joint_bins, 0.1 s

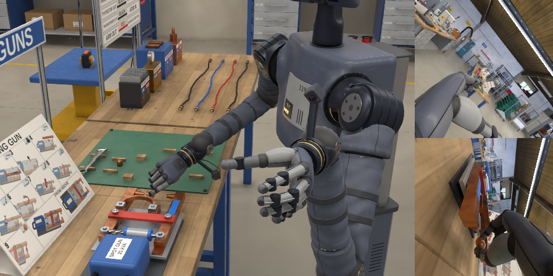R joints -31 47 -5 117 27 -6 -37, 429 -298 43, 73 -18 -66, 47 83 30, 8, tips 16 30 124, 16 60 125, 7 46 63, -10 42 56, -22 41 51. L joints 20 21 31 141 -6 -74 94, 462 489 501, 100 7 4, 8 -99 -11, 96, tips 15 12 123, 21 -106 124, 4 -106 125, -13 -107 122, -28 -104 102. Torso joints 774. Base. Camera 737 1124 872, -30 -86 -41, -95 33 -1

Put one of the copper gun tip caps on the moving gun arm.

130 129 127 127 129 128 128 0 128 128 128 128 128 128 128 128 128 128 128 128 128 128 128 128 128 128 128 128 128 128 255 128 128 128 128 128 128 128 128 128 128 128 128 128 128 128 128 128 128 128
